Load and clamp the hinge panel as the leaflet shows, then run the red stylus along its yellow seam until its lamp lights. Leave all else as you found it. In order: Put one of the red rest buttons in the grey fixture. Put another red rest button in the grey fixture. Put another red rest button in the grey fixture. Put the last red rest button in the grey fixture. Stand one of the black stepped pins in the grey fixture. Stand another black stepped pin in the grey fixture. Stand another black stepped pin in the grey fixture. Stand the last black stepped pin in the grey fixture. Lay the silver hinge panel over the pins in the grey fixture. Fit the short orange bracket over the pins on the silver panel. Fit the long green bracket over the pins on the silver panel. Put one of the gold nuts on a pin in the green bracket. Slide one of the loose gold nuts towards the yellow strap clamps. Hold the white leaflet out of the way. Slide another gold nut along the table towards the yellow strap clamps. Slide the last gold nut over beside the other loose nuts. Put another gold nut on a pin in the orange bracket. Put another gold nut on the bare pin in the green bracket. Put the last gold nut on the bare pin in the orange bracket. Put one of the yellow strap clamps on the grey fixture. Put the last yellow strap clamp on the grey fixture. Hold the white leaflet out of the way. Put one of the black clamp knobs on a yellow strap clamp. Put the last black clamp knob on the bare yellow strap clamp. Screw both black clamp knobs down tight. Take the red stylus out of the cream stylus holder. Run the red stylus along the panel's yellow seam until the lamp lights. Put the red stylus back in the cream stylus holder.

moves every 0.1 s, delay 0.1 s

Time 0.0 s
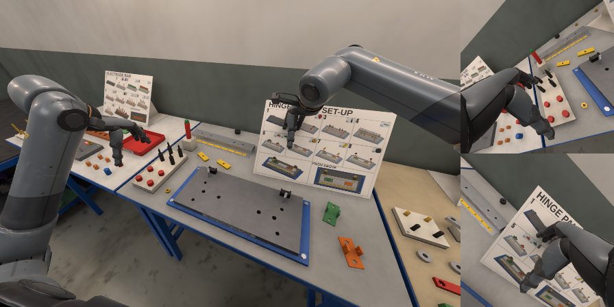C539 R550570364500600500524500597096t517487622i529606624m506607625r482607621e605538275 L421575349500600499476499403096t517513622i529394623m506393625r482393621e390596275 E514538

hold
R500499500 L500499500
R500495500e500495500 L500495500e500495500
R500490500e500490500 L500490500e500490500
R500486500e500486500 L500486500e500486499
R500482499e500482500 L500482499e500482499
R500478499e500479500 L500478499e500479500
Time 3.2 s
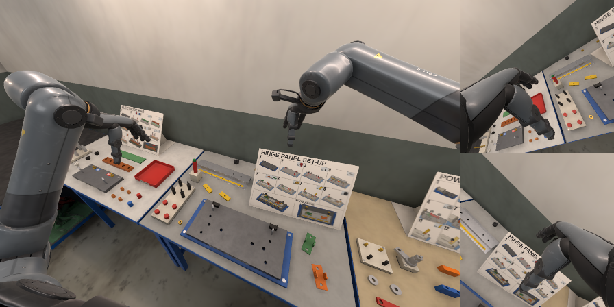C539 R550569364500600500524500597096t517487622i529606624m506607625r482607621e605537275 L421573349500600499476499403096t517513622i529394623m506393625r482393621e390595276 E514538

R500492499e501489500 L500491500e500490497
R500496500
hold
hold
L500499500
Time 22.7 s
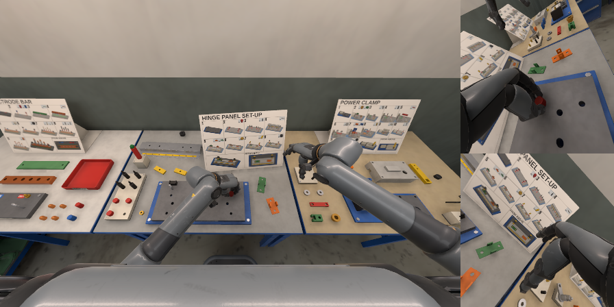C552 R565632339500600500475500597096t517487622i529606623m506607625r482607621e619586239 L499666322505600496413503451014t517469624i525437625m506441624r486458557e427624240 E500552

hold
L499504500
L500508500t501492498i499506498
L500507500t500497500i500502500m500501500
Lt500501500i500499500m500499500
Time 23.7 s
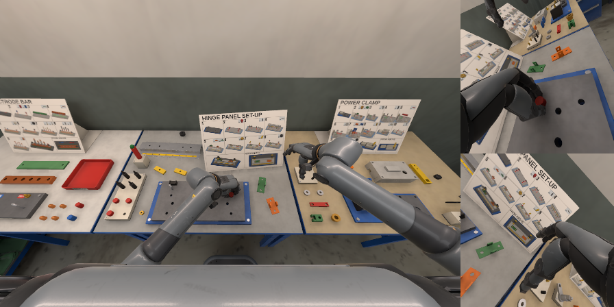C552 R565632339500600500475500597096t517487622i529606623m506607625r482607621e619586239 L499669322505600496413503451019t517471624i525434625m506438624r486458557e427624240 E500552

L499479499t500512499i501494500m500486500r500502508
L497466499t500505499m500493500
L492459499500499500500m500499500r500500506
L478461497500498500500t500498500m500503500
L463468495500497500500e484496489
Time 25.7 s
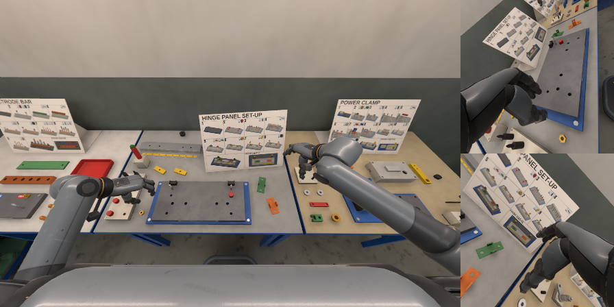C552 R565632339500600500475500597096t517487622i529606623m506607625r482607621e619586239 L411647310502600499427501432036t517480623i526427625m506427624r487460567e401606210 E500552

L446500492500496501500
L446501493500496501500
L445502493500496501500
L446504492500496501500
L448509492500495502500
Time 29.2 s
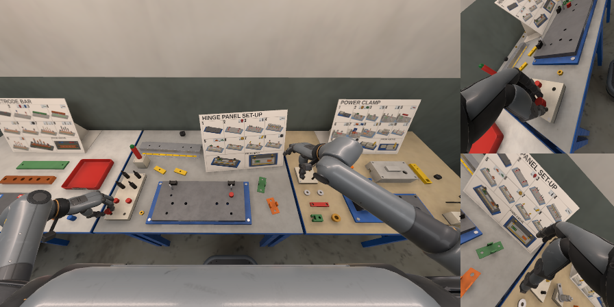C552 R565632339500600500475500597096t517487622i529606623m506607625r482607621e619586239 L372662302501600499436500423014t516470624i525438626m506442625r487460563e398604212 E500552

L551487500500496500500t502488497m500504498r500500497
L556491500500496500500r500500497e524506480
L556493500500496500500e525507483
L556496500500496499500r500499498
L557499500500496499500
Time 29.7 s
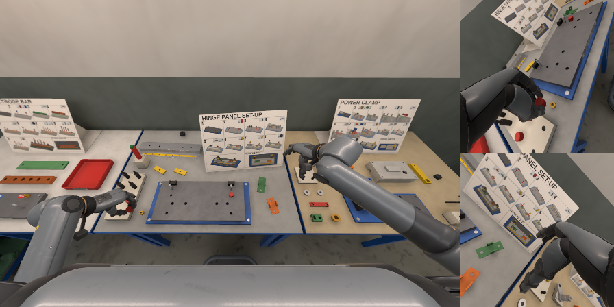C552 R565632339500600500475500597096t517487622i529606623m506607625r482607621e619586239 L399657302500600499442499419014t516471624i525439625m506442624r487460559e408606201 E500552

L556500501501496499500
L556500500501496500500r500499499
L556500500500497500500e529508494
L557500500500497500500
L557499500500496499500
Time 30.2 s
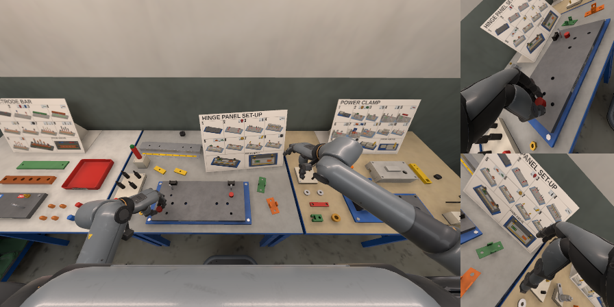C552 R565632339500600500475500597096t517487622i529606623m506607625r482607621e619586239 L430657302500600500448500415014t516471624i525439625m506442624r487458557e422610196 E500552

L556499500500495499500
L556499500500496500500e520503499
L556500500500496500500e509502501
L555500500500496500500e500503505
L556500500500496500500e502506509
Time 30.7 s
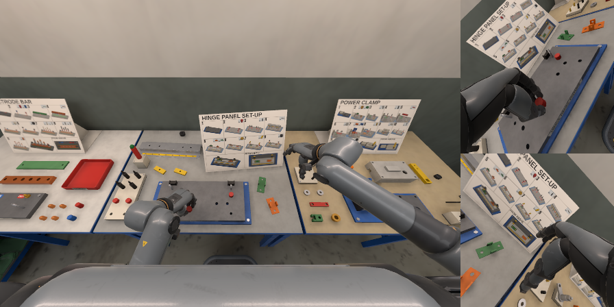C552 R565632339500600500475500597096t517487622i529606623m506607625r482607621e619586239 L460657302500600499455499411014t516471624i525439625m506442624r487458557e434612194 E500552

L556501500500496500500e503509514
L556501500500495500500e500511519
L554502500500496500500e496512525
L550504500500496499500e496513528
L538506500e501510521
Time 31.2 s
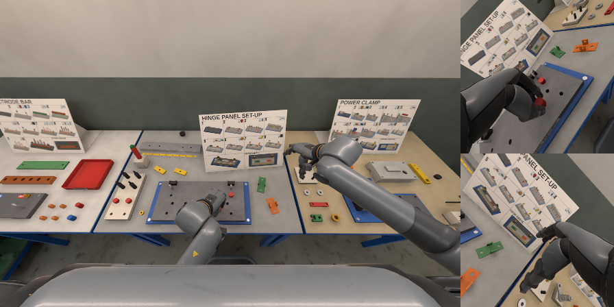C552 R565632339500600500475500597096t517487622i529606623m506607625r482607621e619586239 L490657302499600499463499407014t516471624i525439625m506442624r487458557e434617203 E500552

L525507500500499499500e502506514
L513504500e500503508
Le499501503
hold
hold
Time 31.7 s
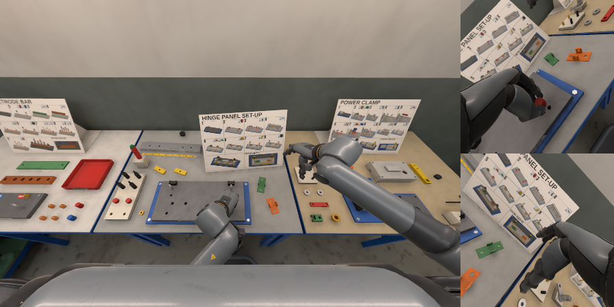C552 R565632339500600500475500597096t517487622i529606623m506607625r482607621e619586239 L499660302500600499464499407014t516471624i525439625m506442624r487458557e435620211 E500552

L499500500500499500500
hold
L500504499
L500511499499499499500t503487497i499508498m500503499r500499499
L500515499498499499500
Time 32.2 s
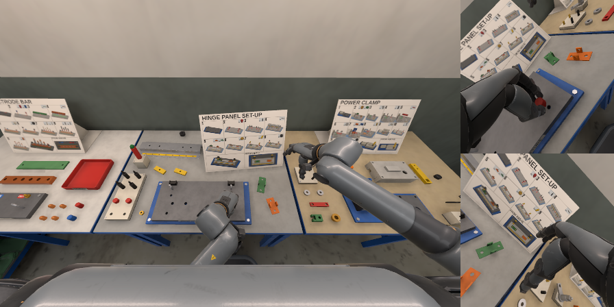C552 R565632339500600500475500597096t517487622i529606623m506607625r482607621e619586239 L499661302501600499465499406014t516471624i525439625m506442624r487458557e435620210 E500552

L500514500
L500510500
hold
Lt502492498i499508497m500502499
hold
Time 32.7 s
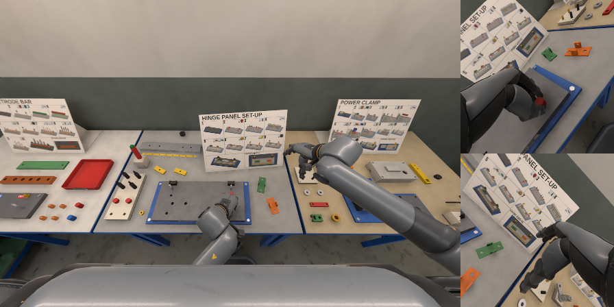C552 R565632339500600500475500597096t517487622i529606623m506607625r482607621e619586239 L499666301501600497466498406013t517470624i525438626m506442625r486457556e435620210 E500552

Lr500500501
L500502500
L500506500
L500507500t501495499i500504499m500501500
L500504500t500499500i500500501m500500501r500500499
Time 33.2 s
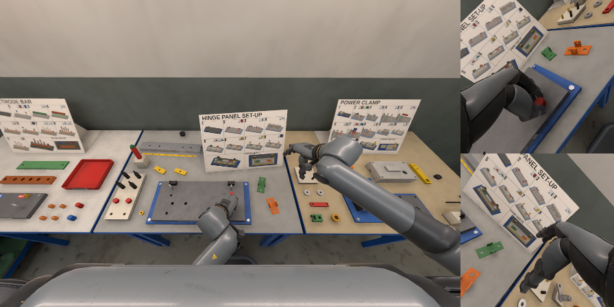C552 R565632339500600500475500597096t517487622i529606623m506607625r482607621e619586239 L499668301501600497466498406014t517471624i525438625m506442624r486457557e435620210 E500552

L500502500t500501500i500499500m500499500
Lt500502500i500498500m500498500
Li500498499m500497499
Lt500503500i500497500m500497500
L499494500t500507500i501492500m500489500r500501504
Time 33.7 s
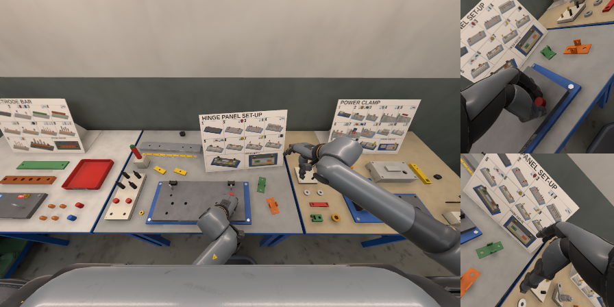C552 R565632339500600500475500597096t517487622i529606623m506607625r482607621e619586239 L499669302501600497466498406019t517473624i525436625m506439624r486457556e435620210 E500552

L496485500i501491499m500488500r500503506
L486480501500501500500i501494499r500503507
L470483503500503500500m500496500r500501506
L456488505500504500500r500500505
L448491507500504500500
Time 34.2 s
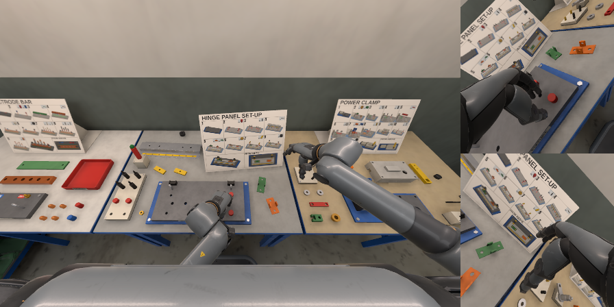C552 R565632339500600500475500597096t517487622i529606623m506607625r482607621e619586239 L490661303501600498463498407036t517480624i526427624m506427624r487460564e430619209 E500552

L445494507500504500500
L445497507500504500500
L445498507500505501500
L446499507500505501500
L445500507500504500500
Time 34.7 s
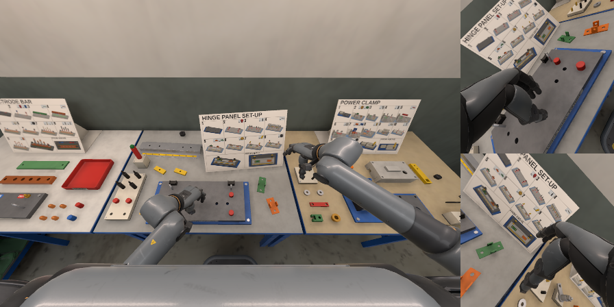C552 R565632339500600500475500597096t517487622i529606623m506607625r482607621e619586239 L461659306501600498455498411036t517480624i526427624m506427624r487460566e409611208 E500552

L445501507500504500500
L445501507500504501500
L445500507501504501500
L445500507500504500500
L445500507500504500500
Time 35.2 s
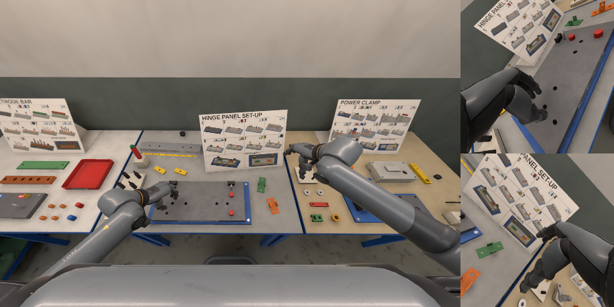C552 R565632339500600500475500597096t517487622i529606623m506607625r482607621e619586239 L432659310500600499448499414036t517480624i526427624m506427624r487460566e390594209 E500552

L445501507500504501500
L444501507500505501500e480467512
L444500507500505500500e484472513
L445500507500504500500e489480513
L447502507500504500500e494492512
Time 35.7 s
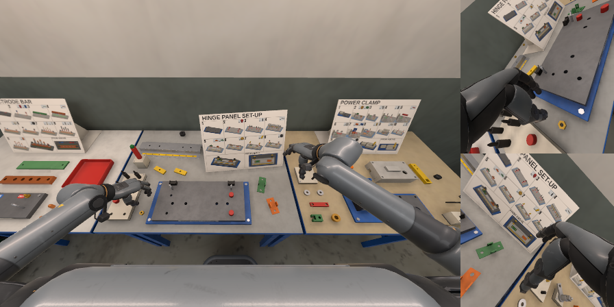C552 R565632339500600500475500597096t517487622i529606623m506607625r482607621e619586239 L402659314500600499441499419036t517480624i526427624m506427624r487460566e377576215 E500552

L449503506500504500500
L457505505500504500500
L469506504
L482506502500501501500
hold
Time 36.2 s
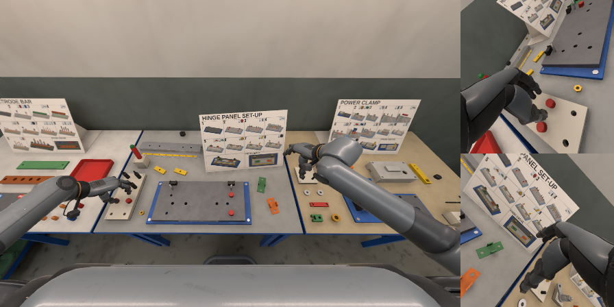C552 R565632339500600500475500597096t517487622i529606623m506607625r482607621e619586239 L380661317500600500436500423036t517480624i526427624m506427624r487460566e376577221 E500552

hold
hold
L500500500
L500501500
L505504498500501500500
L510507496500502499500
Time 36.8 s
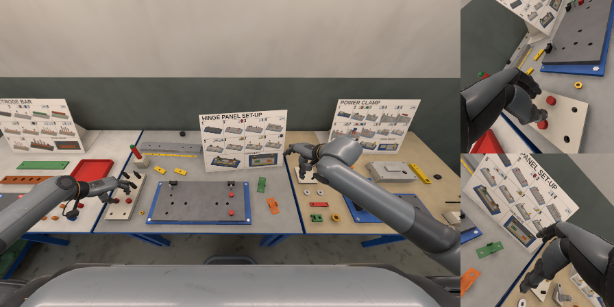C552 R565632339500600500475500597096t517487622i529606623m506607625r482607621e619586239 L379662317499600500436499423036t517480624i526427624m506427624r487460566e376577222 E500552

L510511497
L507514499
L503515499
L501512500t500495499i500502500m500503500
L500507500t500493499i500504500m500505500
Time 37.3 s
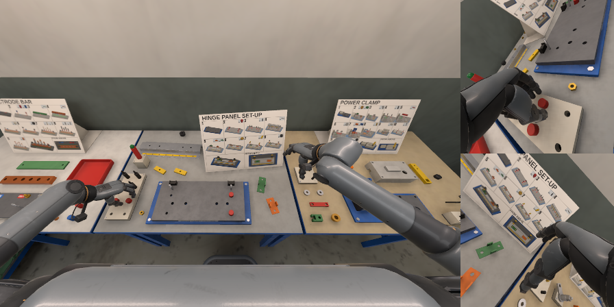C552 R565632339500600500475500597096t517487622i529606623m506607625r482607621e619586239 L383668316500600500435500424036t517480624i526427624m506427624r487460566e377581222 E500552

L500503500
Lt500496500i500504500m500505500
Lt500497500i500504500m500505500
Li500504500m500505500
Lt500497500i500504500m500505500
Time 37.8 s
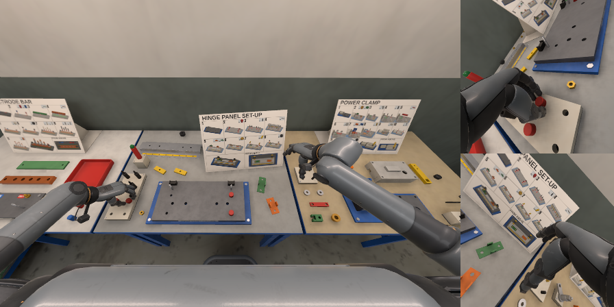C552 R565632339500600500475500597096t517487622i529606623m506607625r482607621e619586239 L383670316500600500435500424023t517473623i525433624m506434625r487460566e378582222 E500552

Lt500497500i500504500m500505500
Lt500497500i500504500m500505500
Lt500502500i500499500m500505500
Lm500505500
L500499500t500497499i500502499m500501499
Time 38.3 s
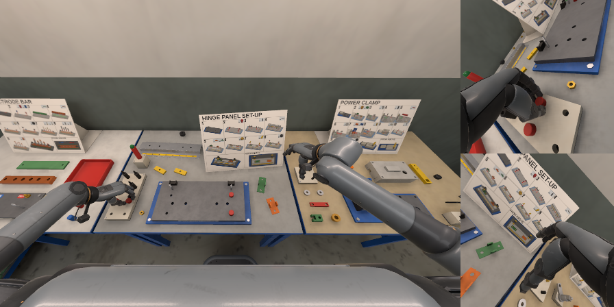C552 R565632339500600500475500597096t517487622i529606623m506607625r482607621e619586239 L383670316500600500435500424016t517471624i525436625m506441625r487460566e378582222 E500552

L500491500t500492498i500504499m500501498r500500498
L500481499t500493499m500500499r500500497
L500473499t500495500i500503500
L502469500i500504500m500501500r500500497e493479495
L513465502500502500500t501495499i500505499m500502499r500500497
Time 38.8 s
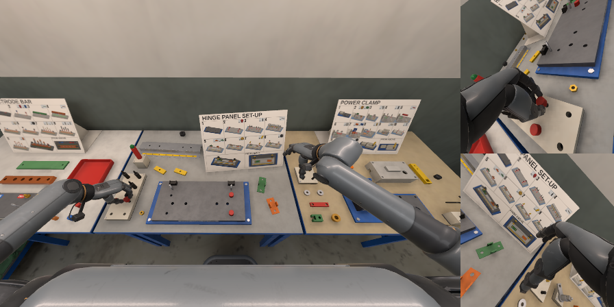C552 R565632339500600500475500597096t517487622i529606623m506607625r482607621e619586239 L383663316500600500435500424014t516470623i525436624m506443624r487460564e377578220 E500552

L525466504499505500500t502494498
L537477506499509500500t502492498i500505498m500502499r500500497
L546490508500511499500i500506498m500502499
L551497509500511499500t501492498r500499497
L551499509500511500500t501491497i499507498m500503499
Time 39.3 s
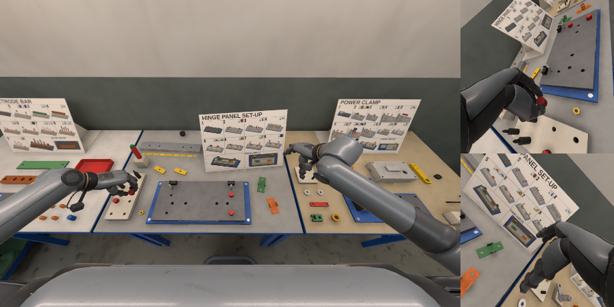C552 R565632339500600500475500597096t517487622i529606623m506607625r482607621e619586239 L398649318500600499426499432013t517469623i525436625m506444623r487460560e374570222 E500552

L551500508500511500500r500499498
L550503507501511499500r500499499
L544511507501510499500r500499499
L536519506500507500500
L521522504500504500500
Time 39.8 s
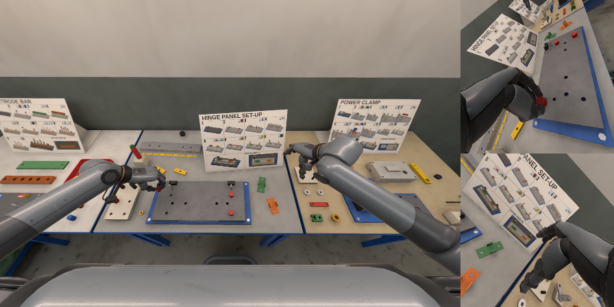C552 R565632339500600500475500597096t517487622i529606623m506607625r482607621e619586239 L424652323500600499414500448012t517469623i525436625m506444623r487458557e375577233 E500552

L508519501
L501511499
hold
hold
hold
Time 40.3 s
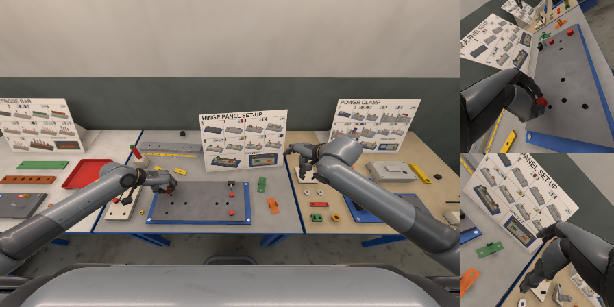C552 R565632339500600500475500597096t517487622i529606623m506607625r482607621e619586239 L430659323500600499413499451012t517469623i525436625m506445623r487458557e377583236 E500552

L499505501498500498500
L499509501496500497500
L499510501496500497500
L499509501497499498500
L499509501
